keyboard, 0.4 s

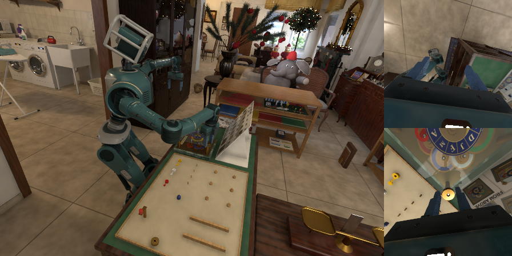R 147 609 972, 1 100 4, 71 -4 70, 36. L -92 474 1522, 0 100 0, 95 0 -31, 86. Base. Camera 714, 4 47 88, 100 -9 0

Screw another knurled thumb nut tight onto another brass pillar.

R> x34
